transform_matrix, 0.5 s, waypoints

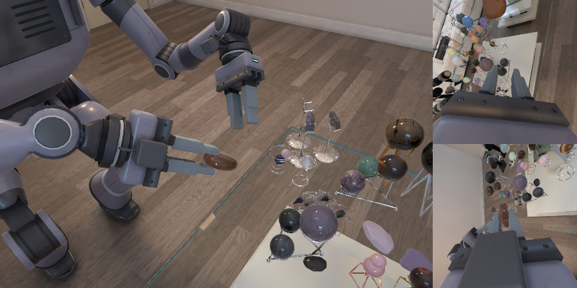R 569 45 283, 55 69 -46, 11 -61 -78, 20. L 532 207 243, 54 -57 -62, -78 -6 -62, 31. Camera 787 -199 596, -48 59 -66, 80 61 -3
right matrix: 0.826 0.112 0.552 0.569 -0.382 -0.609 0.695 0.045 0.414 -0.785 -0.460 0.283; gripper: 0.020
left matrix: -0.315 -0.783 0.536 0.532 -0.819 -0.060 -0.570 0.207 0.479 -0.619 -0.623 0.243; gripper: 0.031

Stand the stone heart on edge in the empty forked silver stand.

right matrix: 0.825 0.112 0.554 0.569 -0.384 -0.609 0.694 0.045 0.415 -0.785 -0.459 0.284; gripper: 0.000
left matrix: -0.016 -0.677 0.735 0.511 -0.593 -0.586 -0.552 0.327 0.805 -0.445 -0.392 0.183
